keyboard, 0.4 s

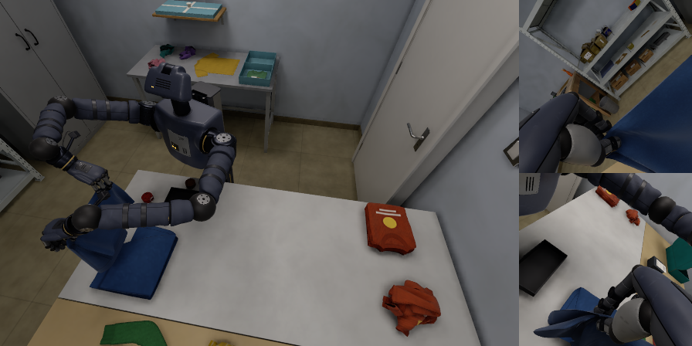R -579 755 542, 0 100 0, 99 0 -16, 2, tips 9 33 125, 21 47 125, 5 53 126, -13 47 121, -28 49 110. L -614 756 321, -28 95 -13, 95 26 -15, 0, tips 23 -39 124, 22 -58 128, 4 -51 125, -12 -48 122, -28 -49 109. Base. Camera 1908, 1 78 63, 100 -2 0

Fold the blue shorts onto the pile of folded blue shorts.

R> x2 L> x1 B 0 0 -0.1
